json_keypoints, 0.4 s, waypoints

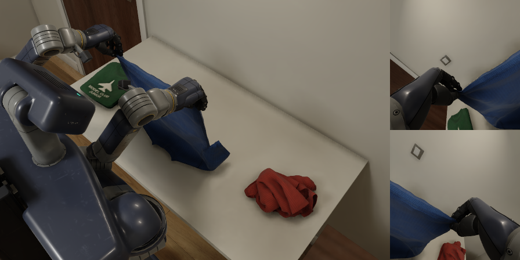R 422 -29 1193, 42 2 -91, 91 6 42, 0, tips 15 41 124, 21 54 126, 4 53 126, -12 47 122, -28 49 109. L 404 297 1194, 42 3 -91, -91 -6 -42, 0, tips 15 -43 124, 26 -52 125, 4 -54 126, -12 -47 122, -27 -49 109. Base. Camera -50 -524 1897, 45 46 -77, 72 -70 0
{"right": {"points": [371.8, -31.7, 1302.1, 413.2, -29.3, 1189.1, 431.3, -28.2, 1197.5], "thumb": [14.9, 40.9, 124.4], "index": [21.3, 54.4, 126.0], "middle": [4.0, 52.8, 126.5], "ring": [-12.5, 47.3, 122.1], "little": [-27.6, 48.8, 109.3]}, "left": {"points": [353.4, 293.6, 1302.4, 394.8, 296.1, 1189.3, 412.9, 297.2, 1197.8], "thumb": [14.6, -42.9, 124.3], "index": [26.4, -51.7, 124.9], "middle": [4.3, -54.5, 126.1], "ring": [-12.4, -47.3, 121.9], "little": [-27.2, -48.8, 108.9]}, "base": [0.0, 0.0, 0.000]}

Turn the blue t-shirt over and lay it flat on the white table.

{"right": {"points": [368.8, -31.8, 1303.2, 410.3, -29.5, 1190.1, 428.4, -28.4, 1198.6], "thumb": [20.0, 76.3, 105.5], "index": [19.3, 34.0, 116.4], "middle": [4.9, 40.8, 120.0], "ring": [-12.5, 47.6, 122.0], "little": [-27.7, 49.6, 109.2]}, "left": {"points": [350.3, 293.7, 1303.4, 391.8, 296.2, 1190.4, 409.9, 297.3, 1198.9], "thumb": [20.2, -77.8, 105.3], "index": [19.1, -35.2, 116.7], "middle": [4.9, -41.9, 119.9], "ring": [-12.4, -47.2, 121.9], "little": [-27.1, -49.5, 108.9]}, "base": [-88.7, 0.1, 0.003]}
